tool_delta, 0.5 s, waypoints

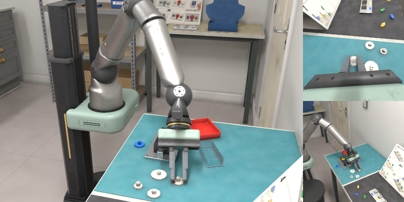R 70 518 684, -4 73 -68, -100 0 5, 19. Camera 1340, 0 41 91, 100 0 0

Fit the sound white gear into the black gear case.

R533514483498499502505
